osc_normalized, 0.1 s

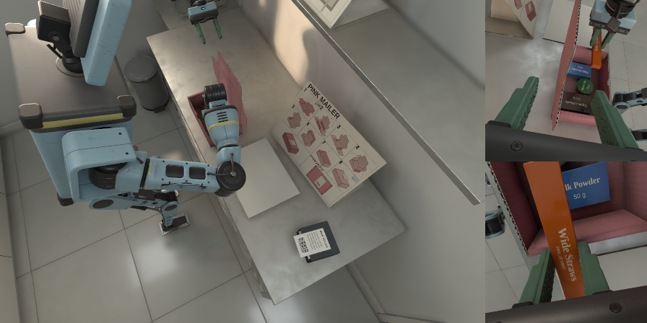R 419 -82 118, -2 0 -100, 100 -2 -2, 27. L 531 209 303, -3 -81 -58, -100 2 2, 60. Base. Camera 235 -677 1071, 19 39 -90, 90 -44 0

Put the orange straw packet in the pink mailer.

[0.018, 0.139, -0.001, 0.000, 0.000, 0.000, 1.00, 0.000, 0.000, 0.000, 0.000, 0.000, 0.000, -0.10, 0.000, 0.000, 0.000]
